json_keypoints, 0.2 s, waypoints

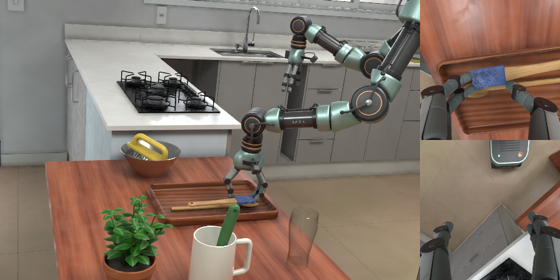R 544 -238 293, 0 0 -100, 0 100 0, 126, tips 0 -75 146, 12 74 147, -12 74 147. L 467 383 69, 5 -2 -100, 82 57 3, 56, tips 0 36 146, 12 -40 147, -12 -34 147. Camera -42 1776 721, 39 -86 -31, -89 -44 9
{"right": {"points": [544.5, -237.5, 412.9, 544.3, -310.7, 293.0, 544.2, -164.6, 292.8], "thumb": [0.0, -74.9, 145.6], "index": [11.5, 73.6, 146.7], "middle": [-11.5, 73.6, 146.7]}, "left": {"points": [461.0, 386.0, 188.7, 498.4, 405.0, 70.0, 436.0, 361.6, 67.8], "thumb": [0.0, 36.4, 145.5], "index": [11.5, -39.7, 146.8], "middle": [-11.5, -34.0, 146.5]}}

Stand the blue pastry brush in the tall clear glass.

{"right": {"points": [544.5, -237.3, 412.8, 544.5, -310.5, 292.9, 544.4, -164.4, 292.7]}, "left": {"points": [447.4, 404.3, 200.3, 488.3, 416.0, 83.9, 441.6, 375.9, 79.8], "thumb": [0.0, 28.3, 144.1], "index": [11.5, -34.1, 145.7], "middle": [-11.5, -27.0, 145.6]}}
